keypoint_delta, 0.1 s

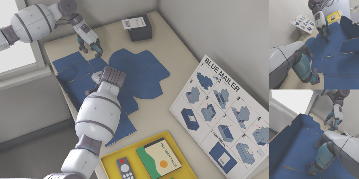R -148 1119 882, 0 100 0, -37 0 93, 52, tips 22 8 153, 21 106 154, 8 54 92. L -207 1087 1105, 9 99 -5, -82 10 56, 30, tips 24 -24 133, 25 -93 135, 8 -54 93. Base. Camera 1141, 0 77 63, 100 0 0

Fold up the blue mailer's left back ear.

R501517499502499493499501501t499500500i500501500m500500499 L511521508503499498492500498t500500500i500500500m500500500 B500500500
